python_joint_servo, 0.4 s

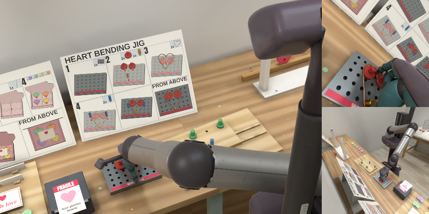R joints -88 68 -47 86 26 19 38, 440 458 32, 2 -5 -100, 98 18 1, 58, tips 15 -2 124, 15 98 126, 7 44 68, -10 41 61, -22 40 55. Torso joints 663. Camera -531 434 1197, 72 -7 -69, -17 -98 -8
arm.servo_j([-1.541, 1.179, -0.814, 1.499, 0.455, 0.326, 0.671])
arm.gripper.move(0.058)
arm.move_thumb(0.015, -0.002, 0.124)
arm.move_index(0.015, 0.098, 0.126)
arm.move_middle(0.007, 0.044, 0.068)
arm.move_ring(-0.010, 0.041, 0.061)
arm.move_little(-0.022, 0.040, 0.055)
torso.move(0.663)

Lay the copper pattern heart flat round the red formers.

arm.servo_j([-1.543, 1.174, -0.816, 1.500, 0.453, 0.330, 0.670])
arm.gripper.move(0.055)
arm.move_middle(0.006, 0.044, 0.068)
arm.move_ring(-0.011, 0.041, 0.061)
arm.move_little(-0.021, 0.040, 0.056)
